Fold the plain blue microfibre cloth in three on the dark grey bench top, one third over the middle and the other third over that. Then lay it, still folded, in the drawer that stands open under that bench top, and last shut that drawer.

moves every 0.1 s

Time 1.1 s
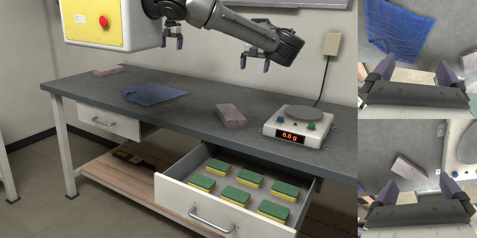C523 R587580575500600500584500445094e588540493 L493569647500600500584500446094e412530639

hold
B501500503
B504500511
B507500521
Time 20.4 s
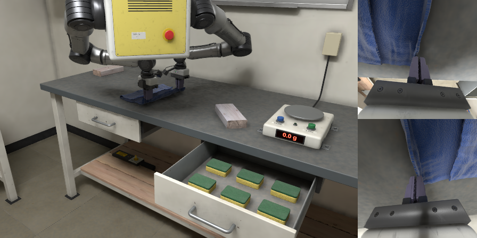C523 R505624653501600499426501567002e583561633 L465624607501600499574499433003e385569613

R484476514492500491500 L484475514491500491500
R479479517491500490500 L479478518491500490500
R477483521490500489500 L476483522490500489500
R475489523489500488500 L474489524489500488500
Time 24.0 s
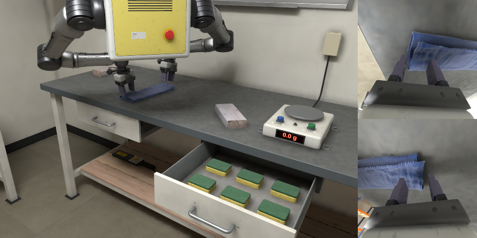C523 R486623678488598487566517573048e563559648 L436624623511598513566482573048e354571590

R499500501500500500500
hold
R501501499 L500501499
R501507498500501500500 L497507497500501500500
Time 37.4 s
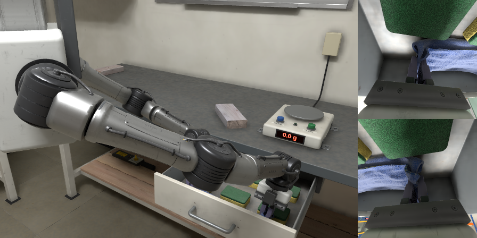C523 R572665432474594480580510441007e521591399 L516665470492594468584489447007e460607539

R504521496500500500507 L496520502501500500507
R505515496500500500521 L496515502500501501521
R505507498 L497508503
R503502499499501499533 L497502503500500500526
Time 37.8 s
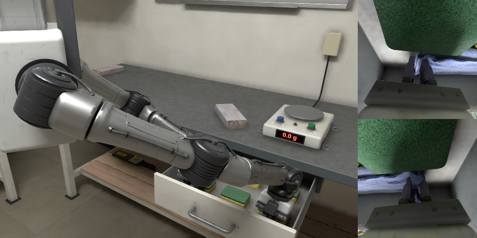C523 R573671431474595481580511442017e519594407 L515672471491595469584490446020e459610538

R503500498 L496500502
R503499498500500500516 L497500502500500500513
R502497499 L498497501
R502493499 L498493501
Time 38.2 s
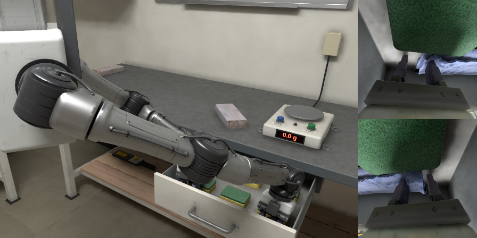C523 R574671430474595481580510441042e519593408 L513672472491595469584490446042e458610539

R501484499 L499484501
R500474500e509486472 L501474500
R500463501 L503463499499500500500e507484511
R499456501499500502500 L503456499
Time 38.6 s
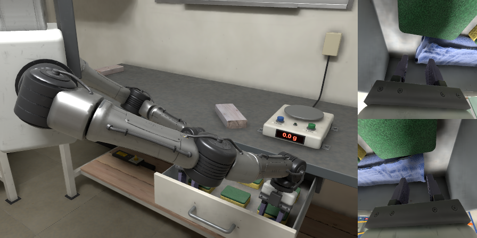C523 R574660430474595480580510441042e522588397 L513660472492594468584489446042e459606543

R499453503498501503500 L503453501497499501500
R498455504497501504500 L502455501495499502500
R498462503497501505500 L502462500495500502500
R499472502497501504500 L503472499495500501500
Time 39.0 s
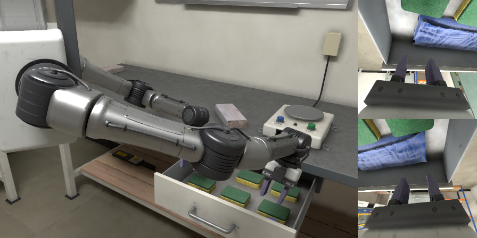C523 R574641431469592477579512440042e525579393 L514641472490592463584488448042e461600547

R500485501498500503500 L502485500
R499495501
L499500500
hold
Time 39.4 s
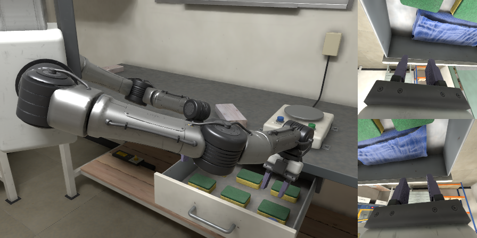C523 R574637432467591476579513440042e526578394 L515637472490591460585487448042e462599548

hold
hold
R488501496501499496488 L499498501502500500500
R475501491503498491474e496500449 L499495502504500499500
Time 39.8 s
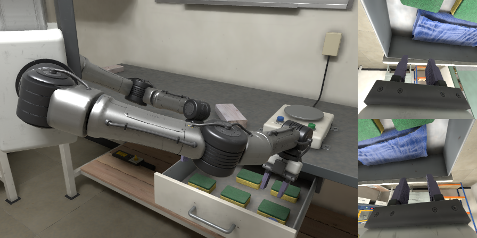C523 R572637432469592476579511440042e525578390 L515637472490592461585487448042e462598548

R465502486505498488500 L498492501505500499500
R461503485506498488467 L498491501506500498500
R458503483508498488500 L498491503507501498500
R456504481511499488483 L497490504508501498500
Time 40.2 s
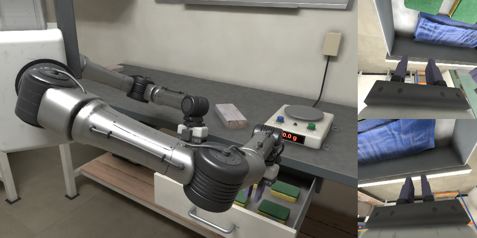C523 R558638426485597482582502443019e519579364 L514633473492595468584489447042e464595549

R456508478514500489500 L498489503508500498500e507486502
R457513476515500490495 L498490503507500498500
R459518477517500489500 L498489504507501498500
R462524480518500488500 L497487504509501498500
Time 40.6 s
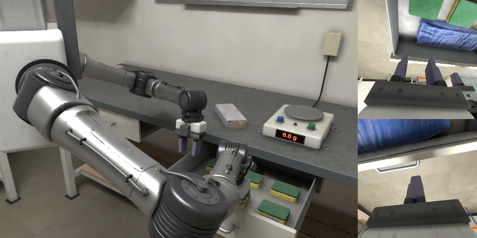C523 R539642416503600502583499444000e505579338 L513629475495598479584493446042e466589549

R466530485518500488500e465496462 L497485504511501498500
R472535491518500488500e471500473 L497482505512501497500
R482538498517500489500 L497485504510501497500
R492539504514500491500 L498491503507500498500
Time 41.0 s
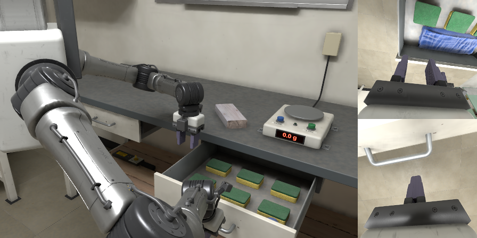C523 R525658410523592532582499443000e492580326 L512621477500600497582499443042e470582548

R502531511510500494500 L499495502
R509520516506500496500
R513511518503500498500
R512504517
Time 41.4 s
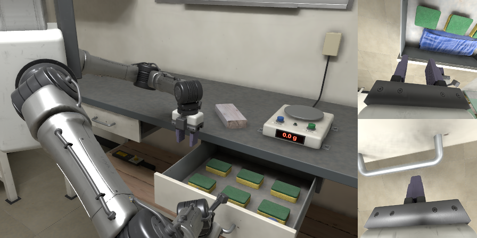C523 R528669417528587541582500443000e492588330 L511620477500600500583500444042e471581548

R511500516
R511500515
R513500518
R519499527
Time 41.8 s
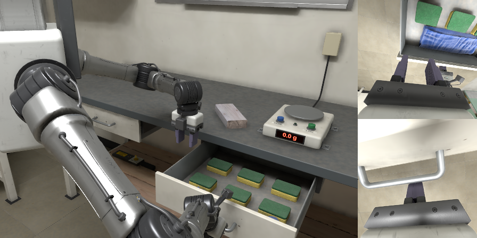C523 R531669422528587541582500443000e496591335 L511620476500600500583500444042e471581548

R524499534
R527499539e521510532
R528499541
R529499541
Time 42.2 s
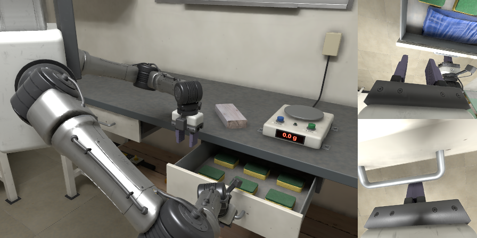C523 R542669437528587541583500444000e504595348 L511620477500600500583500444042e471581548

R529499541
R529499542
R529499543
R530499543
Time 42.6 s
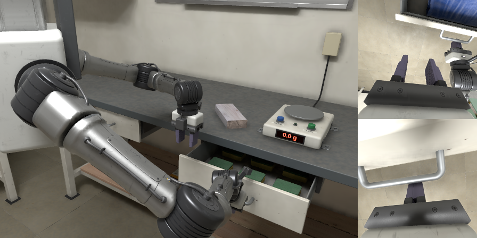C523 R553669454528587541583500444000e511599365 L511620477500600500583500444042e471581548

R530498543
R530498544e512499549
R529497544
R529497543
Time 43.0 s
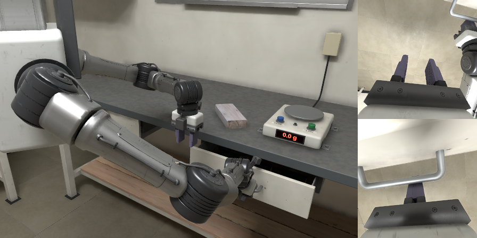C523 R565669471528587541583500444000e516600386 L511620477500600500583500444042e471581548

R525497537
R519496529
R511496518
R506496509
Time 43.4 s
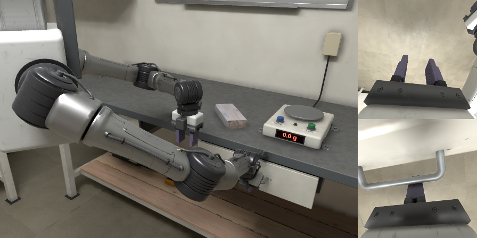C523 R573670482528587540582500443000e516600401 L511620477500600500583500444042e471581548

R503496505
hold
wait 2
L502500502
L502500503
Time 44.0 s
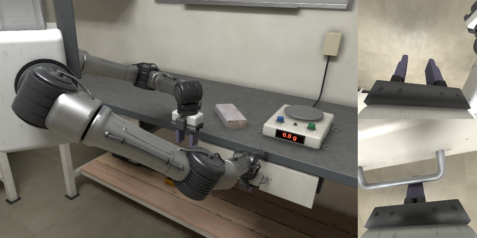C523 R573670482528587541583500444000e516600401 L511620477500600500583500444042e471581548

L502499503
hold
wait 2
R503496506
R504496508
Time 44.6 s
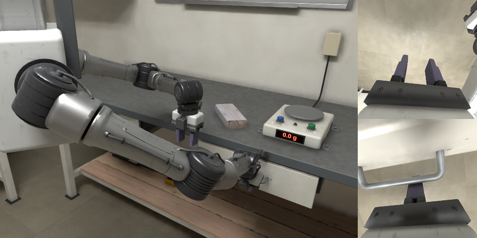C523 R573670482528587540583500443000e516600401 L511620477500600500583500444042e471581548

R506496509
R506496510
R506496510
R506496510
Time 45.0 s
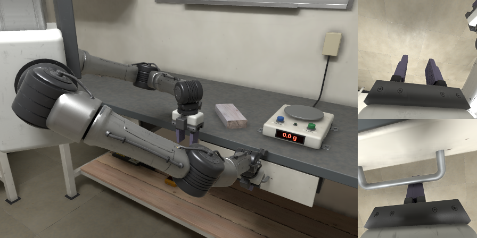C523 R574670484528587541583500444000e516599405 L511620477500600500583500444042e471581548

R506496510
R506496509
R505496509
R506496510
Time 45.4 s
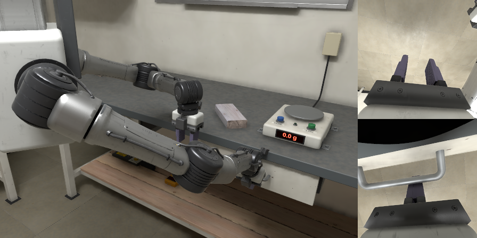C523 R575670486528587540583500443000e516599408 L511620477500600500583500444042e471581548

R507496511
R502498503
R501497502
hold
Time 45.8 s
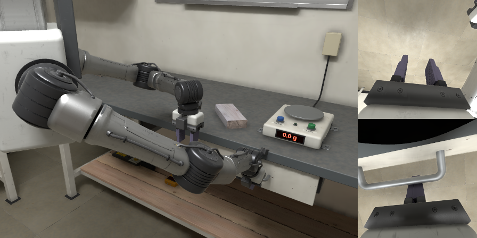C523 R575670486528587541583500444000e515600407 L512620478500600500583500444042e471581548

R501497503500500500500
hold
hold
R495495495501500500517
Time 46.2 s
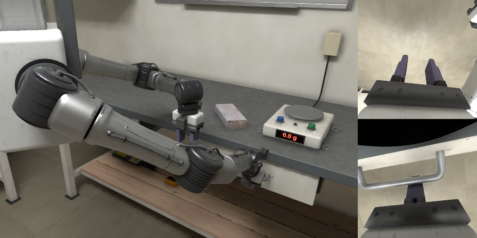C523 R575670486528587540583500444000e516599408 L511620477500600500583500444042e471581548

R489493486501500500540
R484494474500500500540
R480492469500500500540
R479486470500500500540
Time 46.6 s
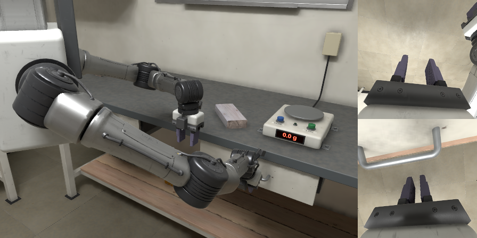C523 R570667478528587541583500444015e516599391 L512620478500600500583500444042e471581548

R482480474500500500540
R487480480500500500538
R491484487
R495492494
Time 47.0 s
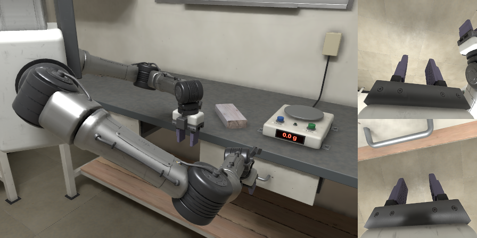C523 R563658467529586541582499443055e516596377 L512620477500600500583500444042e471581548

hold
R500500500
hold
hold
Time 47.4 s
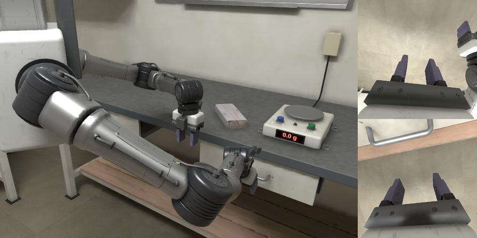C523 R562658467529587541583499443066e516596376 L512620478500600500583500444042e471581548

hold
hold
hold
hold
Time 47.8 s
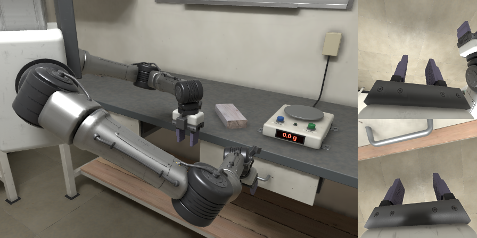C523 R562658467529587541583499443066e516596376 L512620478500600500583500444042e471581548

hold
hold
hold
hold
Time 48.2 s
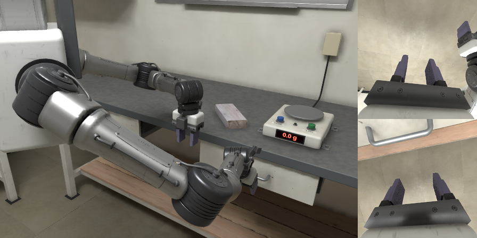C523 R562658467529587541583499443066e516596376 L512620477500600500583500444042e471581548

done
